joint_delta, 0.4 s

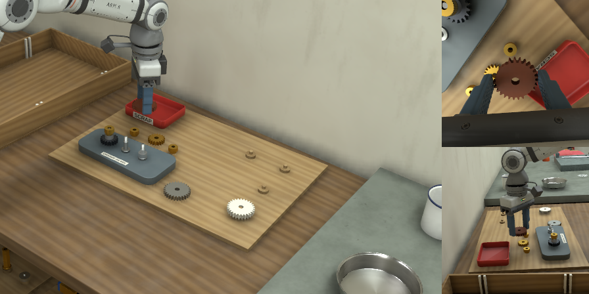R joints 8 43 70 0 66 34, 710 -87 97, 0 0 -100, 66 75 0, 56. Torso joints 480. Base. Camera -466 -998 948, 72 43 -54, 55 -83 9

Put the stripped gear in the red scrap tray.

R473647258501594366490 B500500500
